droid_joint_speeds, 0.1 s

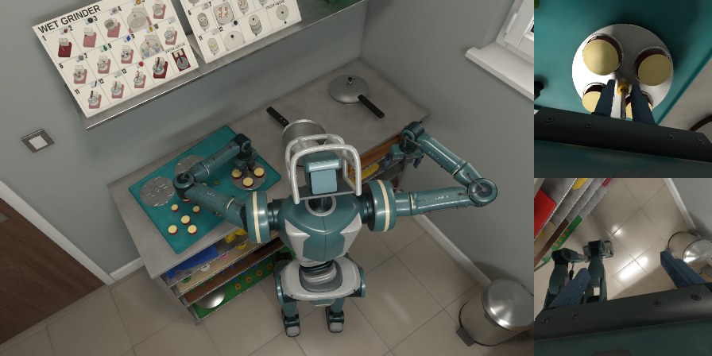R joints 35 103 -16 132 -68 97 -143, 275 -367 194, 0 0 -100, 0 -100 0, 110. L joints 83 59 -89 110 85 -87 93, 429 262 43, 0 -1 -100, 67 -75 0, 25. Torso joints 357. Base. Camera -614 140 1498, 57 2 -82, -7 -100 -7

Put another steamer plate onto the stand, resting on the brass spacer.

[-0.01, -0.01, 0.01, 0.00, 0.00, 0.00, 0.00, 0.00, 0.20, 0.03, 0.16, 0.03, 0.21, -0.28, -0.02, 0.77, 0.000, 0.000, 0.000, 0.00]
